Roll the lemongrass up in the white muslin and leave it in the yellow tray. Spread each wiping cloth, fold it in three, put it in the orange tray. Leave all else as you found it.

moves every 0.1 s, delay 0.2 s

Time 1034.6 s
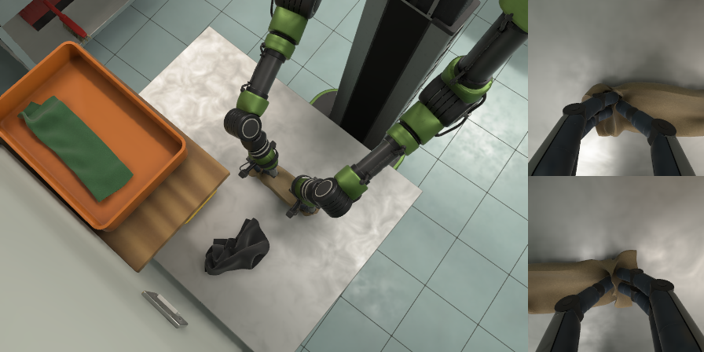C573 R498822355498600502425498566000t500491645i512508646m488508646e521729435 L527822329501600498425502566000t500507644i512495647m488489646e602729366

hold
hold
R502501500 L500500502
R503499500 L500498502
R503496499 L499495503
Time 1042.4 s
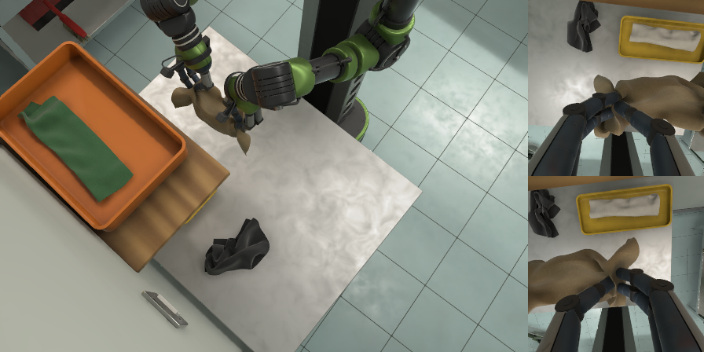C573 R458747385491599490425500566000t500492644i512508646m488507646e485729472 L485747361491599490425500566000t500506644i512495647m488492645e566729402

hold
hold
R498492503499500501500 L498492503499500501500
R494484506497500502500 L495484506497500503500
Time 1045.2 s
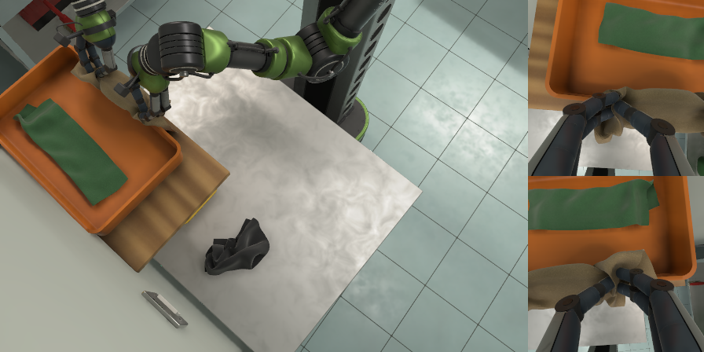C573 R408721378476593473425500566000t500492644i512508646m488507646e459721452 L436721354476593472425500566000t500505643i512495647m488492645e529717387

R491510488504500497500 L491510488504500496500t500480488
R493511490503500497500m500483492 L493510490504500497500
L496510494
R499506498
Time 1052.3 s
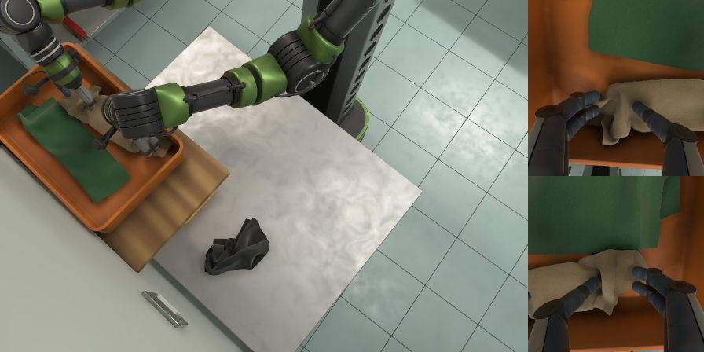C573 R395734370495600495425500566044t500469645i512530647m488530646e445709439 L430734344496600496425499566044t500531646i512470646m488470647e517707375

R498499503 L505499497
R498498503 L505498497
R499494503499500501500 L504495498499500500500
R500490502498500502500 L504491499498500501500
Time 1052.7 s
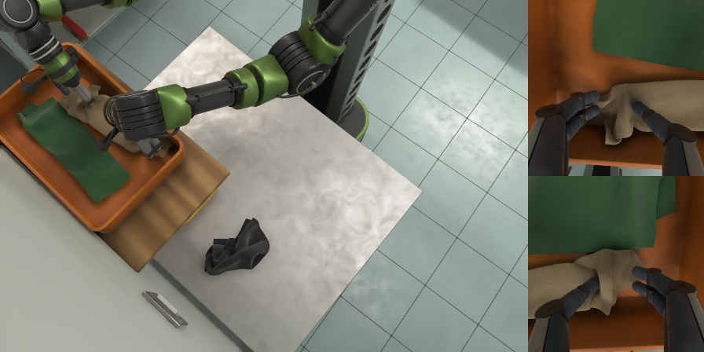C573 R394734371495600495425500566044t500469646i512530647m488530646e444709440 L431734343496600496425499566044t500531646i512470646m488470647e518707375

R501487502498500502500 L503487500498500502500
R501486502498500502500 L503486500497500503500
R501486502498500502500 L503486500
R500486502497500502500 L503486500497500502500
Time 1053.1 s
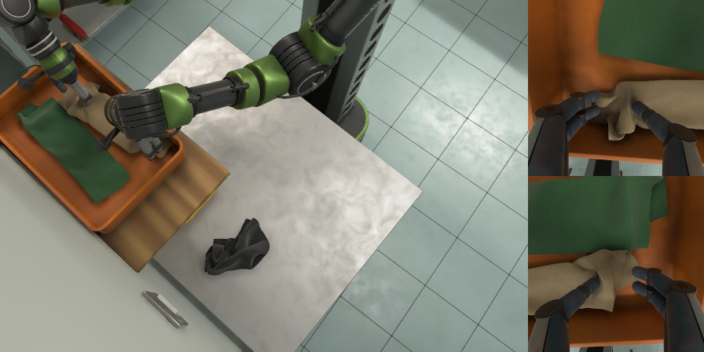C573 R393731372493600493425500566044t500469646i512530647m488530646e444709440 L432731342495600494425500566044t500531646i512470646m488470647e518707375

R500488501 L503488500
R501491501498500501500 L502491500
R501495501499500501500 L502495500499500501500
hold
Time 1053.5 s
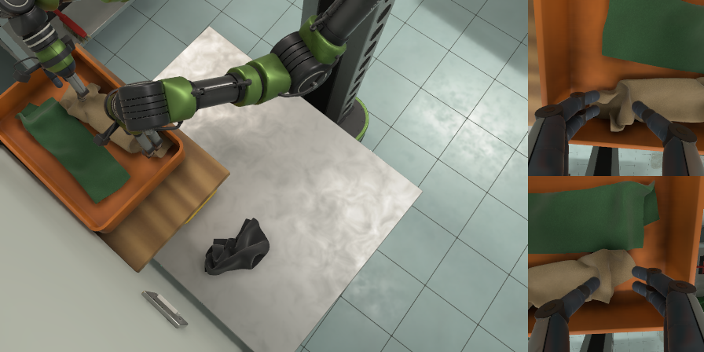C573 R393727372491599490425500566044t500469646i512530647m488530646e444709440 L432727342492599491425500566044t500531646i512470646m488470647e518707375

hold
hold
hold
hold
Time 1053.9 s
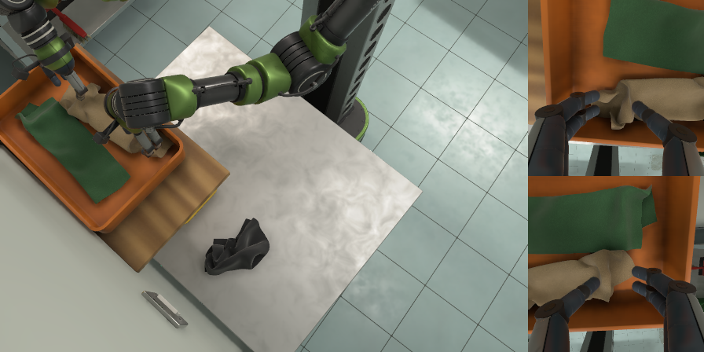C573 R393726372491599489425500566044t500469646i512530647m488530646e444709440 L432726342492599491425500566044t500531646i512470646m488470647e519707375

L502499501
L503499502
hold
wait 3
R505500500500500498500 L501499503502500500500
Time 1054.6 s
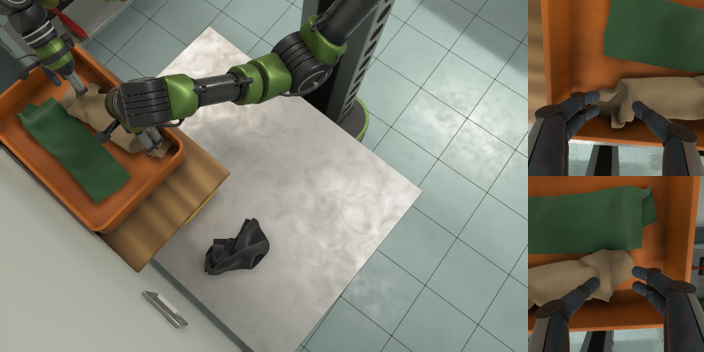C573 R393726372491599489425500566044t500469646i512530647m488530646e444709440 L433726342492599491425500566044t500531646i512470646m488470647e519708375

R508501499499500496500 L500500507503500501500
R512503498499500493500 L499501512505500501500
R514505497498499491500 L499504515507500502500
R513507496498499491500 L498506516509501502500
R511509496499499493500 L497508514510501503500
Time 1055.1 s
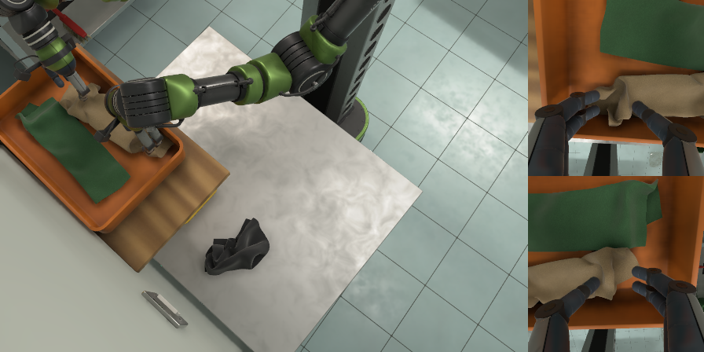C573 R395727372496599489425505566044t500469646i512530647m488530646e444709441 L432727345491599495425497566044t500531646i512470646m488470647e519708376

R508510496 L497509510508501502500
R506510497500500498500 L498510506
R505509497 L499511504
R505508498 L499510503
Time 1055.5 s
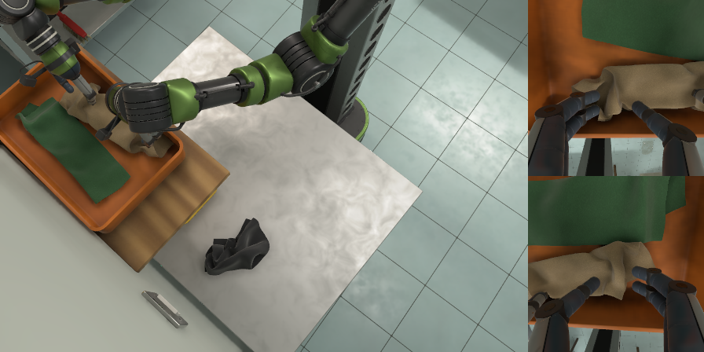C573 R398730370504599487425511565044t500469646i512530646m488530646e444710441 L431730350489599505426488566044t500531646i512470646m488470647e520709376

R505508498 L499509503
R505507498 L499508503
R505506498 L499507503
R504504498 L499505503
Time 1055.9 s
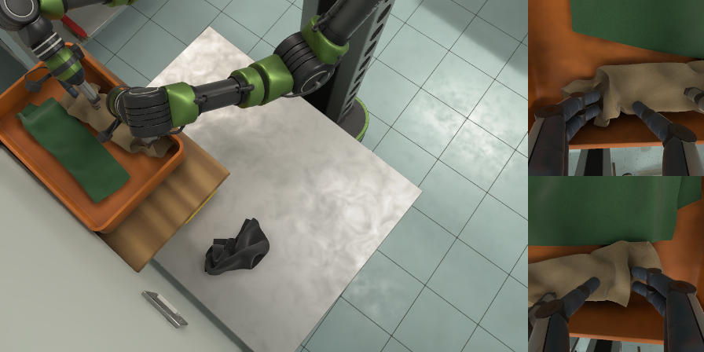C573 R400733369505599487425512565044t500469646i512530646m488530646e446711441 L430733350489599506426488566044t500531646i512470646m488470647e520709377

hold
hold
hold
R500499501 L502500500
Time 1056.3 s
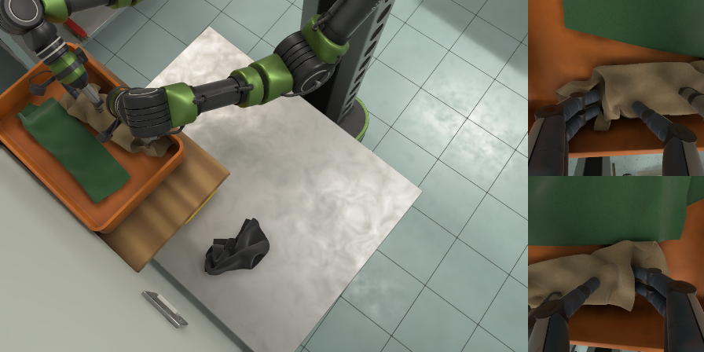C573 R400735368504599487425512565044t500469646i512530646m488530646e446711441 L429735351489599506426488566044t500531646i512470646m488470647e520709377

R498499503 L503500499500500501500
R496499505499500500500 L505500498
R495499506 L506500497501500502500
R494499507499500499500 L507499496
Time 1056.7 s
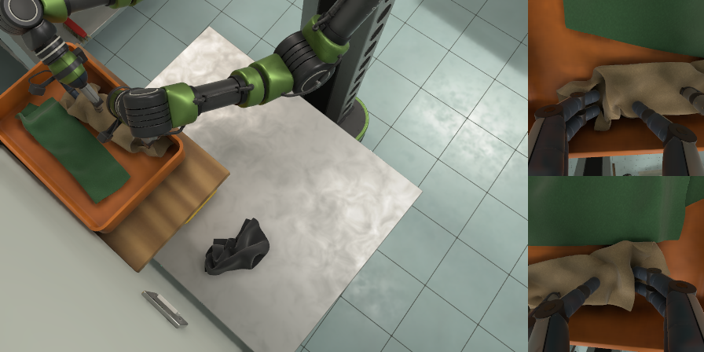C573 R400735369504599487425512565044t500469646i512530646m488530646e446711442 L430735351488599506426487566043t500531646i512470646m488471646e521710377

R494499507 L507499495501500502500
R493499507 L507499495501500501500m500497501
R494499507 L506499496501500501500
R494499507 L506499496502500501500
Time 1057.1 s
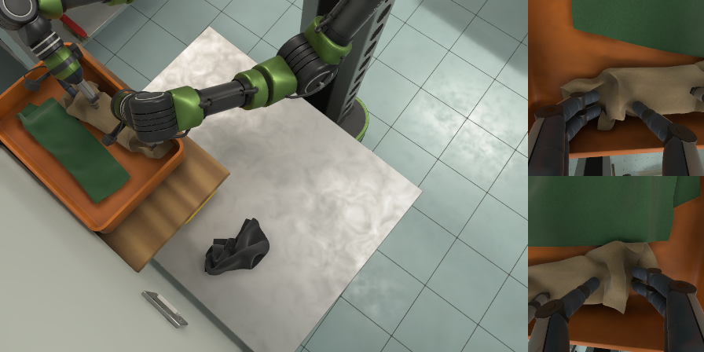C573 R397735371505599486425513565044t500469646i512530646m488530646e444711443 L431735349486599507426485566043t500531646i512470646m488472646e522711376

R494499507499500499500 L507500496m500497500
R493499508 L507500496501500502500
R493499508 L507500496501500502500m500496500
R494499507 L507499496m500496501
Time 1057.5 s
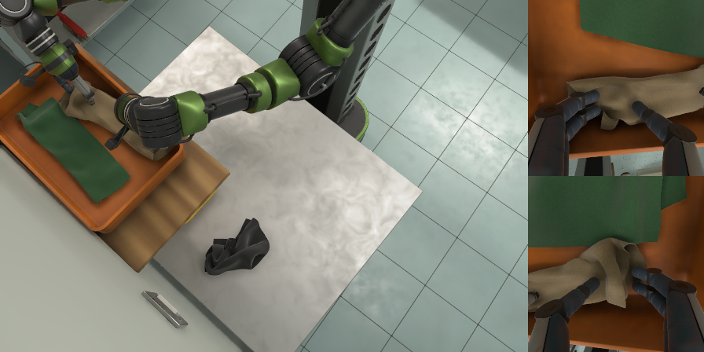C573 R394735374506599485425514565044t500469646i512530646m488530646e443710444 L433735348485599509426483566043t500531646i512470646m488471646e524711376

R494499507 L507499496501500501500i500500501
R495499506499500500500 L506500496501500501500
R497499505 Lm500499500
R499499503 L503500499
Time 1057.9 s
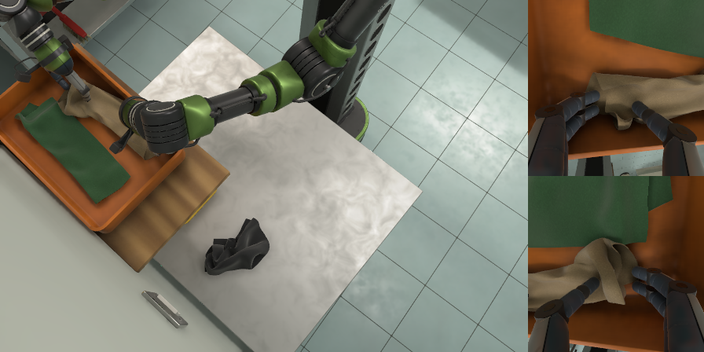C573 R392735376506599485425515565045t500468646i512530646m488530646e442710445 L435735346484598510427481565045t500531646i512470647m488469647e525712375

hold
L502499500m500499501
Li500500499
hold
Lm500499500
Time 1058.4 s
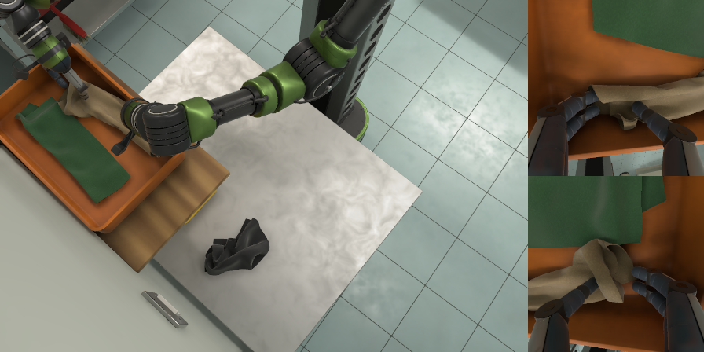C573 R391735377507599484425515565045t500468646i512530646m488530646e441710445 L435735346484598510427481565044t500531646i512470647m488470647e525712375

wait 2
R502497500t500501499 L502498499m500498500
R503495499 L503495498
R503489499 L503490496
R503484498499500501500 L502485495499500500500m500501500
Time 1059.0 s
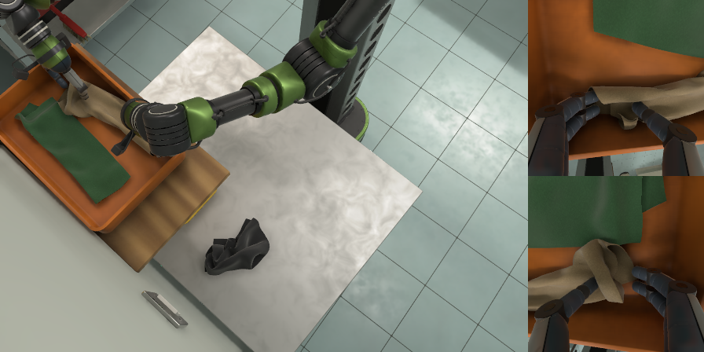C573 R391735377507599484425515565044t500469645i512530646m488530646e441710445 L435735346484598510427481565044t500531646i512470646m488470647e525712375

R502478497498500503500 L501479493498500500500m500501500
R500474496497500504500t500499501 L500474493496500499500
R498474495497500504500 L500473494495500499500
R498479496498500503500 L499478495
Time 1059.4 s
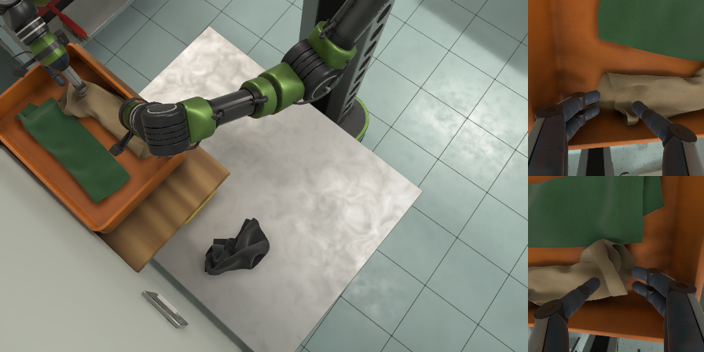C573 R392729376505598483425515564044t500469645i512530646m488530646e441709444 L435729344484598509427482565044t500531646i512470646m488470647e523710373

R499486497499500502500 L500486497498500499500
R500493499
L501497500
hold
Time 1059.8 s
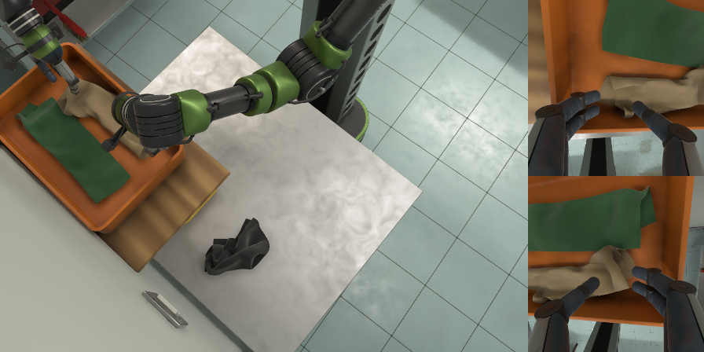C573 R390723374501598481424514564045t500468646i512530646m488530646e439707443 L435723342485599505426486566044t500531646i512470646m488470647e521708371

hold
R502502502501500503500t500497500i500503500m500503500 L498501504499500499500t500496500i500503501m500504500
R502505502502501505500 L494504507498500498500t500493498i500504500m500505499
R503509503503501509500t500498500m500503500 L488508512497499496500t500497500i500502500m500503500
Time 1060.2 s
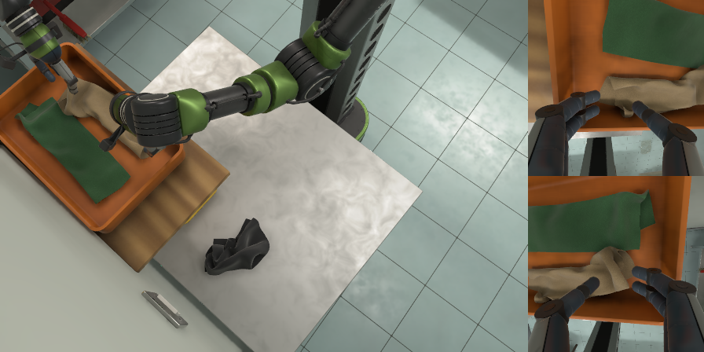C573 R390723374500598481424513564046t500468646i512531646m488530646e440708443 L434722342485599504426486566043t500530646i512471646m488470647e521707372

R503512503504502511500 L484511515497499495500t500493498i500505499m500505499
R503511502503501509500 L481513517496500494500t500501500i500501500m500500501
R503510502503501505500 L482515516495500493500
R502508501 L487515512496500493500t500504501m500499500
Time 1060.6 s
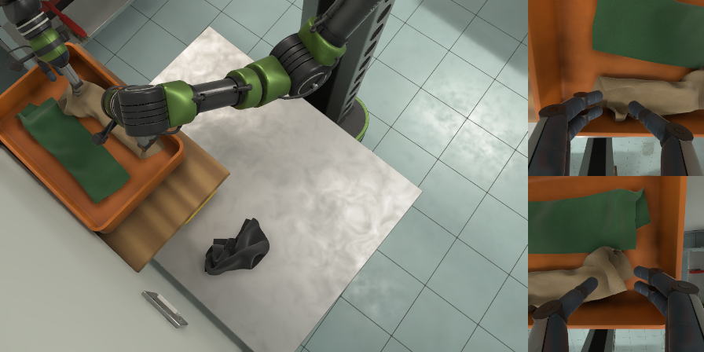C573 R391727375490598485425502566050t500466646i512533646m488533646e444711443 L429726346491600501425493566032t500524644i512475646m488475646e517706374

R502508501502500500500 L493515508497499494500t500502501
R502508500502500499500 L498513503499500496500
R503507500502500498500 L500511502500500498500
R503507500502500498500 L502510500501500499500
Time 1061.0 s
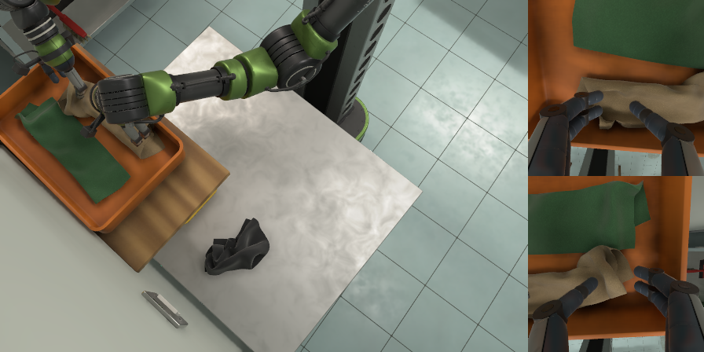C573 R390730375489599487425500566050t500466646i512533646m488533646e445711443 L425732350499600497425501566036t500528645i512474646m488474646e513704377

R504507500502500498500 L503510501502500499500
R503505499502500499500 L503508501
R503503499502500499500 L502505501
L502503501i500499500
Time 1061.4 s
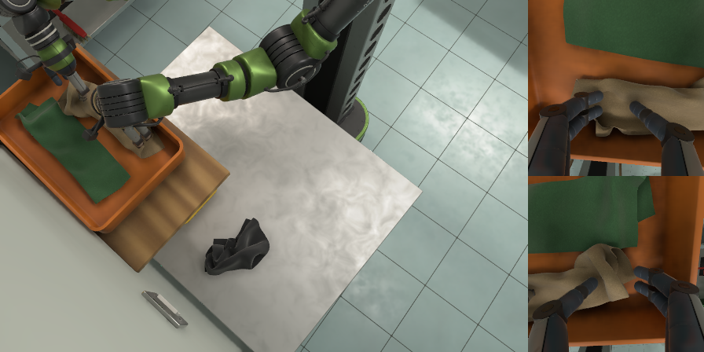C573 R391732375491599490425500566050t500466646i512533646m488533646e445711443 L426735350501600499425501566036t500528646i512474646m488474646e513704376

R502500500
hold
L502500500
hold
Li500499501
Rt500505500i500495500m500495500 Lt500495500i500504500m500504500
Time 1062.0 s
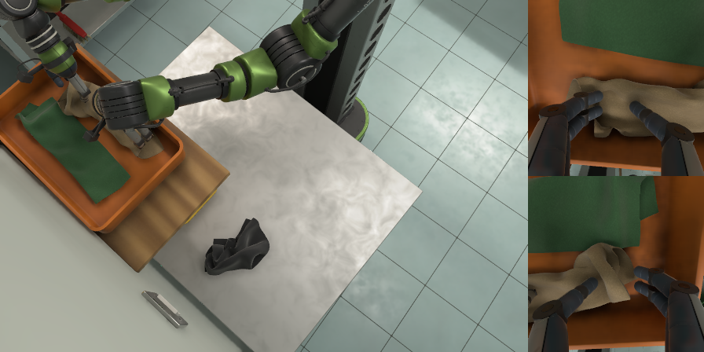C573 R391733375492599491425500566050t500466646i512533646m488533646e445711443 L426736350500600499425501566036t500528645i512474646m488474646e513704377

R502499500 L501500501
Rt500505500i500495500 Lt500495500i500505500m500504500
Rt500506500i500495500m500495500 L500500502t500495500i500504500m500504500
R502499500t500506500i500495500 Lt500495500i500504500m500504500
Rt500506500i500495500m500496500 L500500502t500495500i500505500m500504500
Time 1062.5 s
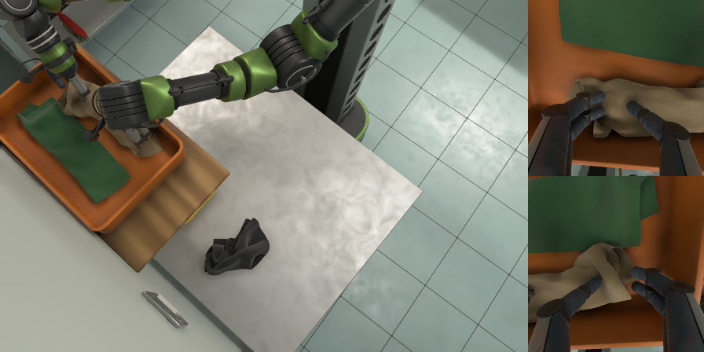C573 R391733375492599491425500566039t500472646i512527646m488528646e445711443 L425736350500600499425501566027t500522646i512478646m488479646e513704377

R503499499t500506500i500495500m500496500 Lt500495500m500504500
Rt500506500i500495500m500496500 L500500501t500495500i500505500m500504500
Rt500506500i500495500m500496500 L500500501t500494500i500505500m500504500
Rt500506500i500495500m500496500 Lt500494500i500505500m500505500
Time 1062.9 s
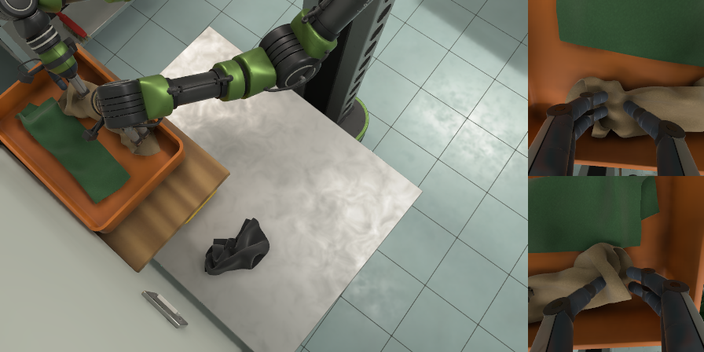C573 R392733375492599491425500566026t500480646i512521646m488523646e445711442 L425736350501600499425501566018t500517646i512482647m488483646e513704377

R502499500t500506500i500495500m500496500 L501500502t500494500i500505500m500505500
Rt500506499i500495500m500496500 L500500502t500494499i500505500m500505500
R502499499t500506499i500495500m500496500 Lt500493499i500505500m500506500
Rt500505500i500495500m500496500 Lt500494500i500506500m500506500
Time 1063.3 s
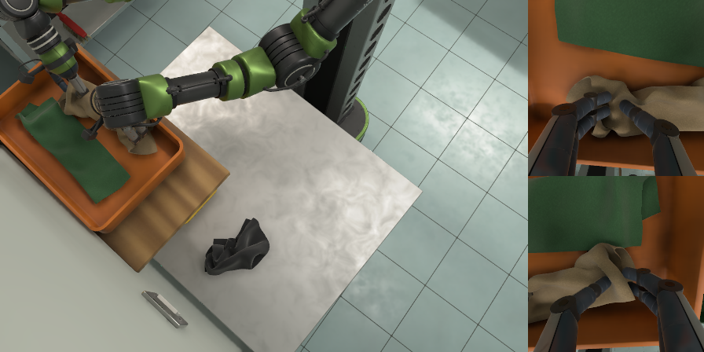C573 R392733374492599491425500566013t500487646i512516646m488518646e445711442 L425736351501600499425501566008t500511646i512486647m488487647e513703377

R502499500t500504500i500495500m500496500 L500500502t500494500i500506500m500506500
R502499500t500504500i500495500m500496500 Lt500494499i500506499m500507499
Rt500505500i500495500m500496500 L500501502t500493499i500507499m500508499
Rt500506500i500494500m500495500 Li500507499m500507499
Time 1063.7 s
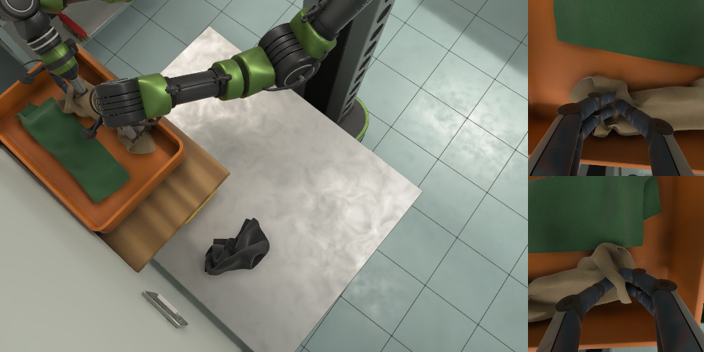C573 R392733374492599491425500566005t500491646i512511647m488514646e445711442 L424736351501600499425501566000t500506646i512491647m488491648e512703377

Rt500506499i500493499m500495500 Lt500498499m500503499
Rt500502499i500492499m500494500 Lt500497498m500504498
Ri500496498m500493499 Lt500487494i500507496m500511495
Rm500493499 L501501501500500500500t500478488i500514492m500518491
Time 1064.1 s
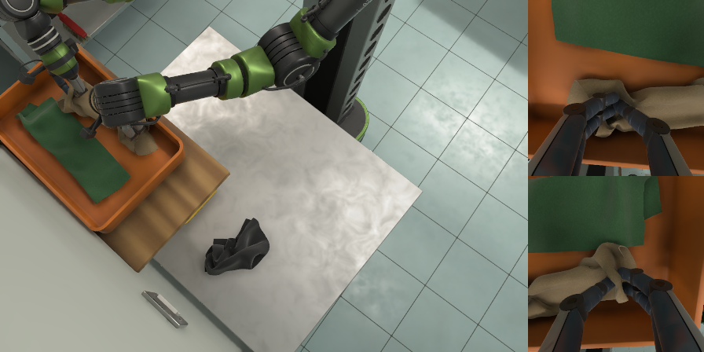C573 R392733374492599491425500566002t500492647i512509648m488511648e445711442 L424736351501600499425501566000t500506647i512496647m488493648e512703377

Rm500492499 Lt500472483i500519489m500523488
hold
Rm500492499 Lt500476485i500517491
Rt500513494i500491496m500490495
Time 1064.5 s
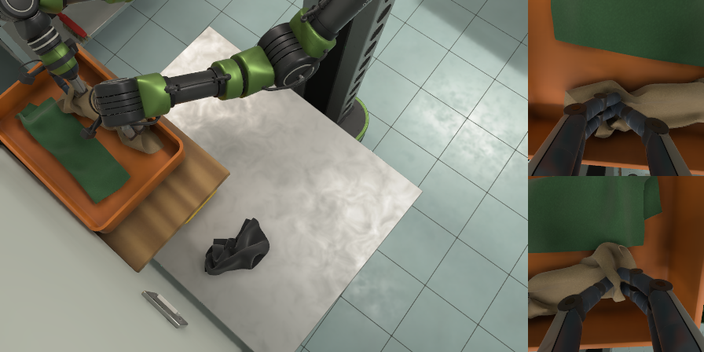C573 R392733374492599491425500566002t500490647i512509648m488508648e445711442 L424736351501600499425501566000t500500644i512498645m488493647e512703377

Rt500522488i500483492m500483491
Rt500530483i500478489m500478487
hold
Rt500528483
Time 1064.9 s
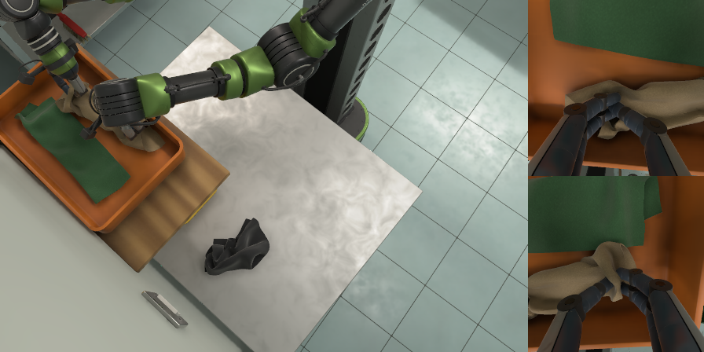C573 R392733374492599491425500566000t500492646i512508647m488507648e445711442 L424736351501600499425501566000t500498644i512498645m488497646e512703377

hold
L501499500t500483488i500514492m500517491
L501497500t500499496i500500497m500502496
L501495500t500520502i500483501m500487500
L501493501t500526502i500477501m500480500
L501492502i500479503m500483502
L500492502t500515501m500486501
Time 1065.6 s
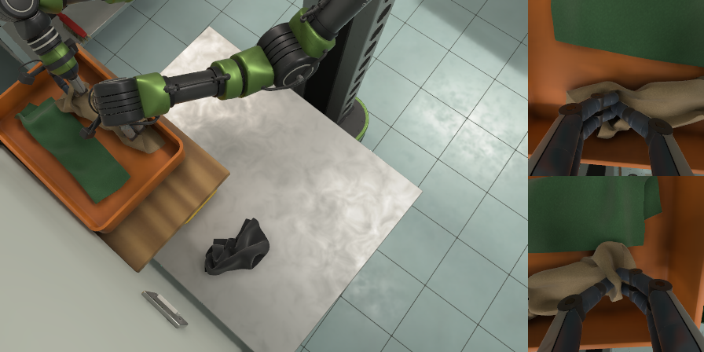C573 R392733374492599491425500566000t500492646i512508647m488507648e445711442 L424735351501600499425501566009t500513645i512486646m488487646e512703377

L498493503500500499500i500495500
L497496504499500499500
L497498504499500498500
L497499504i500499500
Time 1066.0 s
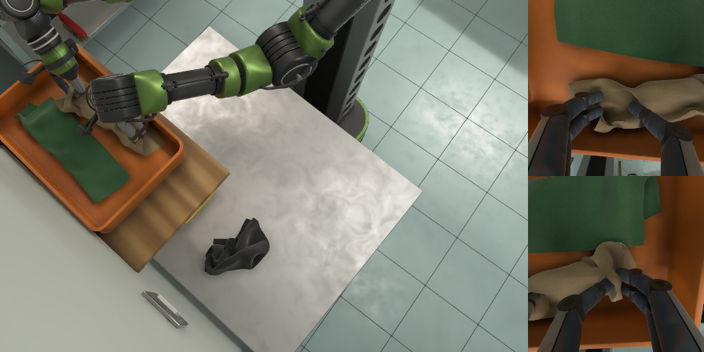C573 R392733374492599491425500566000t500492646i512508647m488507648e445711442 L423733352502600499425502566036t500527645i512474646m488474647e510702377

L497499504499500499500
L496500505498500499500
L497501504498500499500
L498502503
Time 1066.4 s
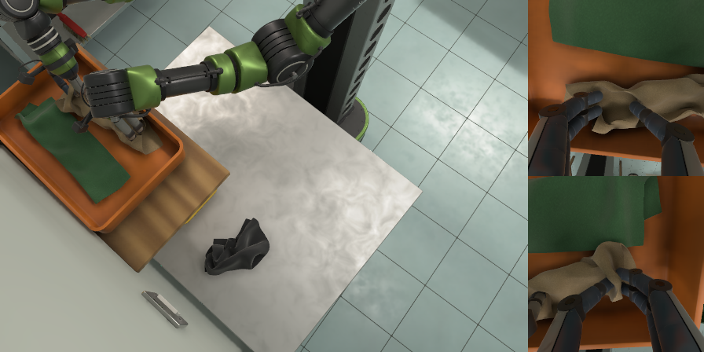C573 R392733374492599491425500566000t500492646i512508647m488507648e445711442 L421733354503600497425504566037t500528645i512474646m488473647e509701378

L500505502499500499500
L501507501
L501507501
L502505500
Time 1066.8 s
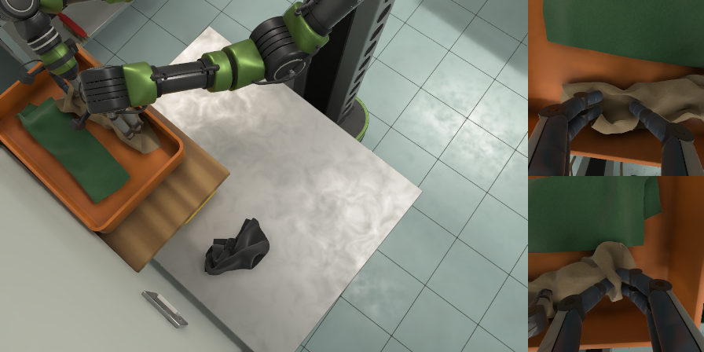C573 R392733374492599491425500566000t500492646i512508647m488507648e445711442 L420735354505600496425506566037t500528645i512474646m488473647e508700378

L502504500
hold
hold
hold
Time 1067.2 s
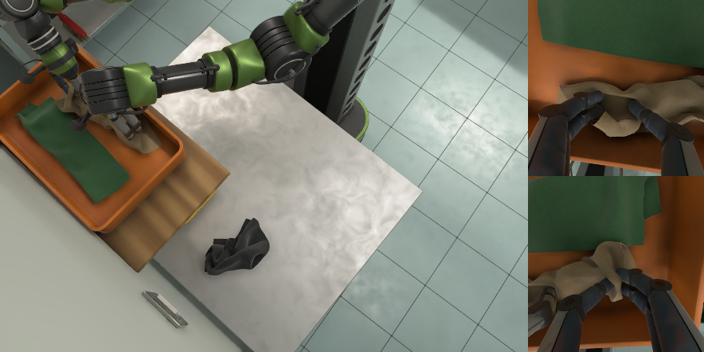C573 R392733374492599491425500566000t500492646i512508647m488507648e445711442 L420735354504600496425506566036t500527645i512474646m488473647e508700379

L503502499t500496500i500504500m500505500
L504502499
L505502498i500504500m500505500
R502499500 L505502498t500496500i500504500m500505500
L505502498i500504500m500505500
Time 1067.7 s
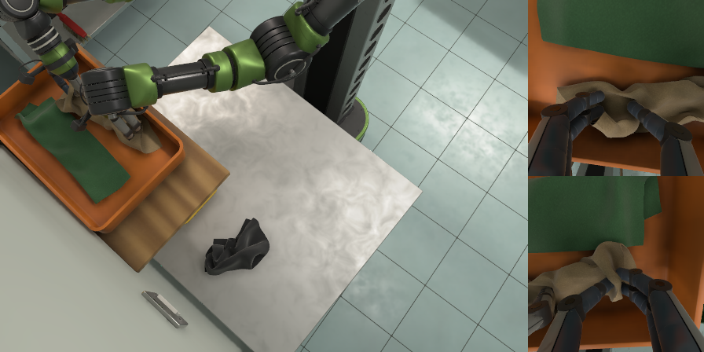C573 R392733374492599491425500566000t500492646i512508647m488507648e445711442 L420736354504600496425506566029t500524645i512477646m488478647e508700378

L505501498t500497501i500504500m500505500
L505501498t500497501i500504500m500505500
L505502498t500496500i500504500m500505500
L505502498t500495500i500504500m500505500
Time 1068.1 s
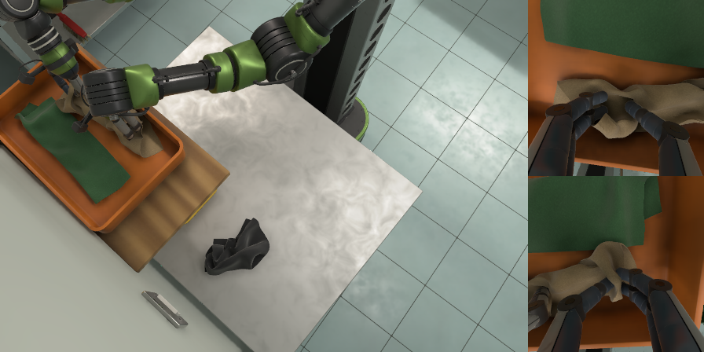C573 R392733374492599491425500566000t500492646i512508647m488507648e445711442 L421735354504600496425506566021t500521645i512481646m488483647e509701378

L505502498t500495500i500504500m500505500
L505502498i500504500m500506500
L505502498t500495500i500505500m500506500
L505502498t500495500i500505500m500506500
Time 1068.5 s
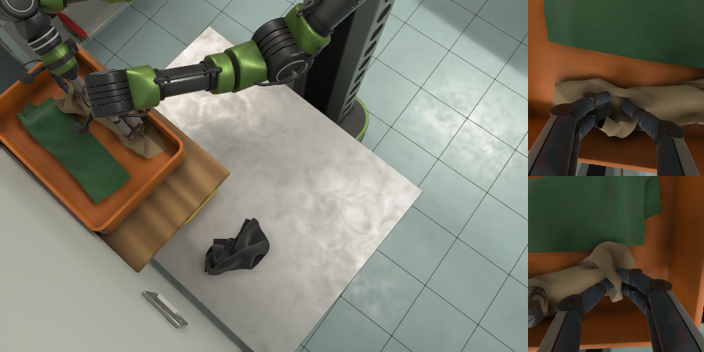C573 R392733374492599491425500566000t500492646i512508647m488507648e445711442 L421735353504600496425506566012t500517645i512486646m488489647e509701378

L505502498t500495500i500505500m500506500
Lt500495500i500505500m500506499
L504502499t500495500i500505500m500507499
Lt500494500i500505500
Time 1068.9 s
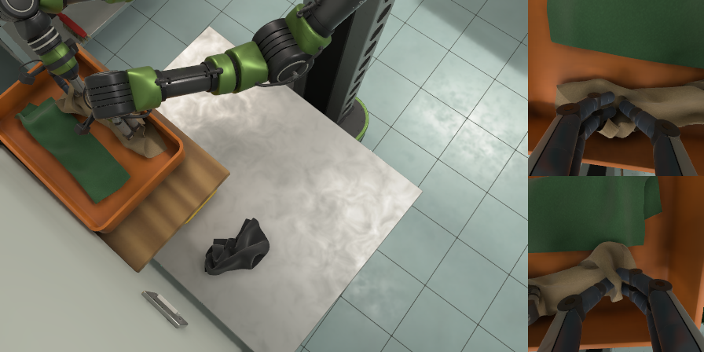C573 R392733374492599491425500566000t500492646i512508647m488507648e445711442 L422735352504600496425506566002t500512646i512491647m488495647e509701378

Lt500494500i500505500
Lt500498500i500506500
Lt500494497i500504498m500504498
Lt500485492i500511494m500512494
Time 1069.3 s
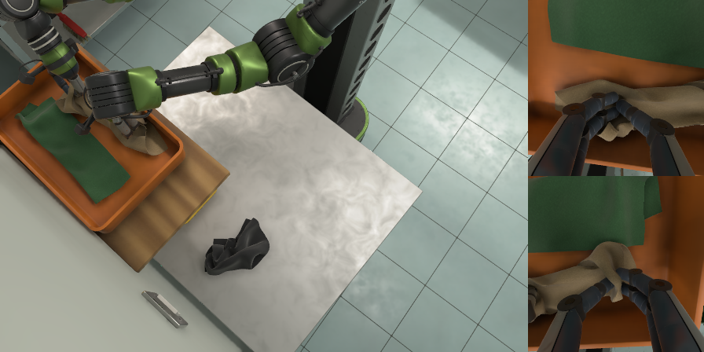C573 R392733374492599491425500566000t500492646i512508647m488507648e445711442 L422735352504600496425506566000t500509646i512496647m488498647e510701378

Lt500477486i500517490m500518490
Lt500476486i500518490m500520489
hold
Lm500518490
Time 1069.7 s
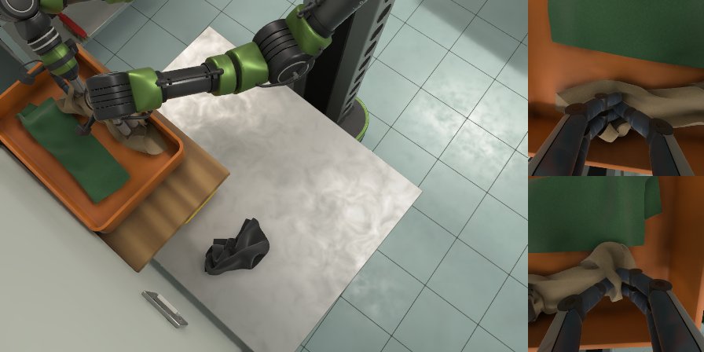C573 R392733374492599491425500566000t500492646i512508647m488507648e445711442 L422736352505600496425506566000t500504643i512499645m488501646e510701378

hold
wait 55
L502498500t500482489i500515492m500516491
L501497500t500495496i500502497m500502497
L501495500t500518502i500479502m500484501
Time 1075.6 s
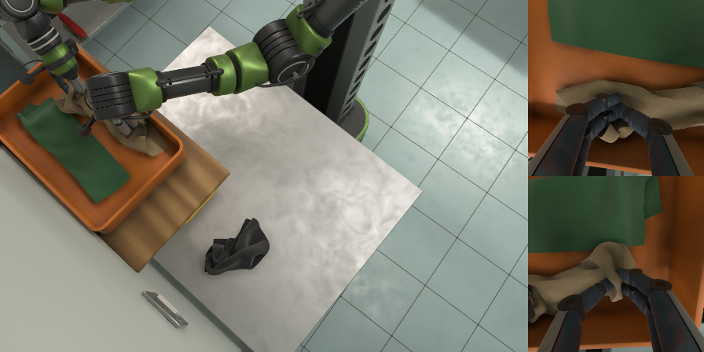C573 R392733374492599491425500566000t500492646i512508647m488507648e445711442 L423736352505600496425507566000t500502643i512500645m488502645e510701378

L501494500t500531503i500473502m500463502
L501494500i500468502m500467502
L501494500501500501500t500520501m500476500
L501495500502500501500
